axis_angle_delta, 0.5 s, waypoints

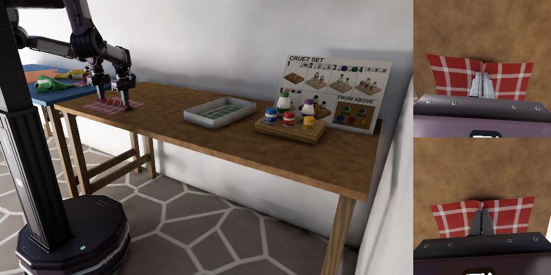R 353 -102 831, 0 0 -100, -100 5 0, 2. L 364 102 831, 0 0 -100, 100 -5 0, 2. Base. Camera -549 -1171 1232, 77 49 -41, 54 -84 -1

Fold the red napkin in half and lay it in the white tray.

right position: 0.0 0.0 6.7; rotation: -0.63 0.73 -0.27 0.1; gripper: 0.3
left position: -0.1 0.0 6.7; rotation: 0.29 0.78 -0.55 0.2; gripper: 0.3
base: 0.0 0.0 0.0
